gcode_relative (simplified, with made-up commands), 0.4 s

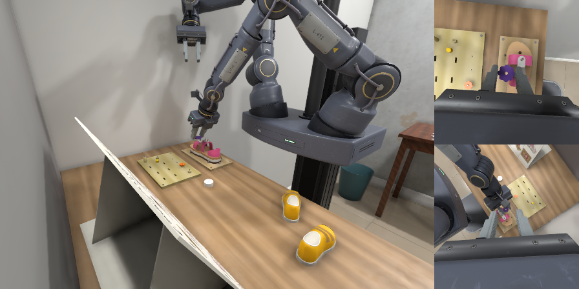R 333 -310 1184, 24 44 -87, 88 -48 0, 35. L 342 -264 889, 1 -50 -87, -100 -3 0, 31. Base. Camera 767 447 1173, -55 -75 -37, -81 59 2

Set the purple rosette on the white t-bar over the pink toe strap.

T2 G91 G1 X-29.7 Y-29.9 Z-10.5 A0.0 B0.0 C0.0 S0.0
